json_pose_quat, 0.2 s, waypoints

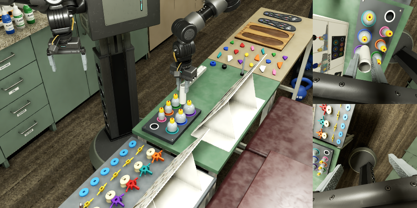R 364 -342 382, 0 0 -100, -42 -91 0, 110. L 479 105 191, 0 0 -100, -88 -48 0, 28. Base. Camera 1532 -535 1125, -69 33 -64, 45 89 -2
{"right": {"position": [0.364, -0.342, 0.382], "rotation": [0.000, 0.976, -0.217, 0.000], "gripper": 0.110}, "left": {"position": [0.479, 0.105, 0.191], "rotation": [0.001, -0.859, 0.512, 0.002], "gripper": 0.028}, "base": [0.000, 0.000, 0.000]}

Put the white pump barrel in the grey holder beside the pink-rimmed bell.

{"left": {"position": [0.477, 0.044, 0.188], "rotation": [0.001, -0.859, 0.513, 0.000], "gripper": 0.018}}
